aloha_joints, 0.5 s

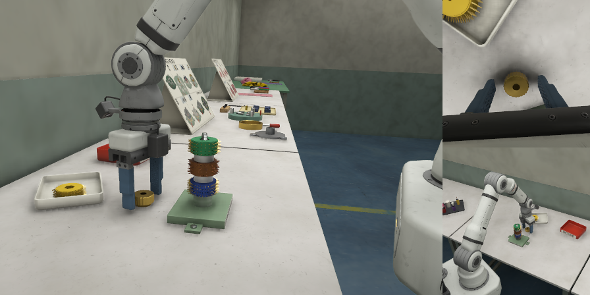R joints -19 42 102 0 36 -164, 572 180 18, -1 0 -100, 5 -100 0, 66. Torso joints 478. Camera 196 607 254, 45 -86 -25, -88 -47 4
[-0.336, 0.737, 1.778, 0.003, 0.636, -2.854, 0.60, 0.478]

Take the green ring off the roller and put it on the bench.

[-0.351, 0.562, 1.880, -0.056, 0.608, -2.784, 0.60, 0.478]
